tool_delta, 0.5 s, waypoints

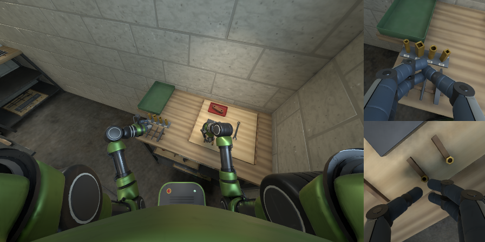R 164 763 344, 0 100 0, 58 0 -82, 7, tips 0 -11 143, 12 13 145, -12 12 145. L -220 660 398, 14 66 74, 98 0 -18, 0, tips 0 5 145, 12 -4 146, -12 -4 146. Base. Head 0 58. Camera 848, 0 85 53, 100 0 0

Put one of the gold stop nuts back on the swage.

R502498520500500503507t500495502i500502501m500503501 L500500500500500500501t500498499i500501499m500500500 B500500500
